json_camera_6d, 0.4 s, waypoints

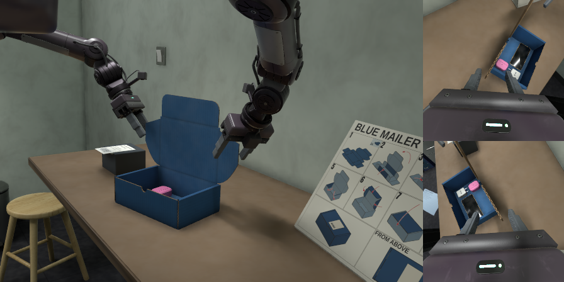R 47 31 993, -38 62 68, 90 6 44, 66. L -197 -26 1189, 54 84 -6, -24 9 -97, 54. Base. Camera 427, 4 -97 -23
{"right": {"position": [0.047, 0.031, 0.993], "rotation": [-0.229, -0.781, 0.581, 0.895, 0.064, 0.441], "gripper": 0.066}, "left": {"position": [-0.197, -0.026, 1.189], "rotation": [0.805, -0.540, -0.246, -0.235, 0.089, -0.968], "gripper": 0.054}, "base": [0.000, 0.000, 0.000]}

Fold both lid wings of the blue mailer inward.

{"right": {"position": [0.047, 0.031, 0.992], "rotation": [-0.230, -0.781, 0.580, 0.896, 0.064, 0.440], "gripper": 0.066}, "left": {"position": [-0.195, -0.026, 1.188], "rotation": [0.802, -0.540, -0.254, -0.246, 0.089, -0.965], "gripper": 0.054}, "base": [0.000, 0.000, 0.000]}
